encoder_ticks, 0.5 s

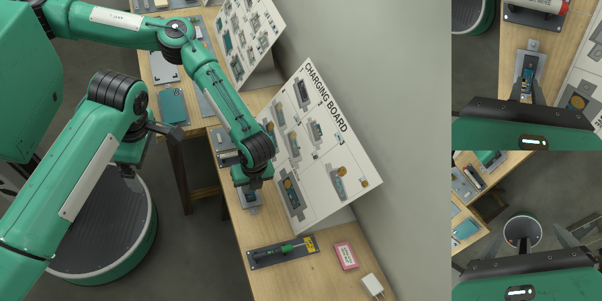R joints 109 41 -87 115 -71 97 -104, 480 -145 296, 0 0 -100, 0 -100 0, 110. L joints 88 -1 -104 50 98 -78 -17, 715 -44 37, -1 0 -100, 92 38 -1, 20. Torso joints 589. Base. Camera 689 -462 876, -6 54 -84, 99 13 2
3287,2510,1056,3359,1245,3155,868,110,3044,2038,859,2622,3160,1165,1856,20,589,0,0,2048

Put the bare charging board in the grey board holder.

3287,2510,1056,3359,1245,3155,868,110,3044,2037,860,2621,3160,1164,1856,35,589,0,0,2048
